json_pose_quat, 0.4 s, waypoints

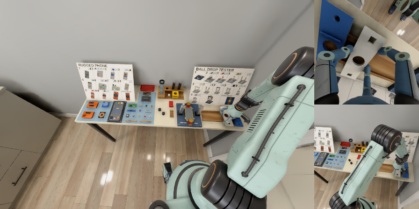R 329 -355 27, 0 0 -100, 17 99 0, 61, tips 0 -43 146, 30 20 145, -31 20 146. Base. Camera 42 202 744, 54 -6 -84, -11 -99 0
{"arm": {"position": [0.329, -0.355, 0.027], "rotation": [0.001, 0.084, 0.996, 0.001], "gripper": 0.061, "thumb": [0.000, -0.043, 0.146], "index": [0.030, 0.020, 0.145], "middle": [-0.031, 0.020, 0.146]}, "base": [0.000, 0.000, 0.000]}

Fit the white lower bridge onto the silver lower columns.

{"arm": {"position": [0.331, -0.321, 0.076], "rotation": [0.001, 0.192, 0.981, 0.002], "gripper": 0.047, "thumb": [0.000, -0.032, 0.144], "index": [0.027, 0.011, 0.145], "middle": [-0.027, 0.012, 0.144]}}
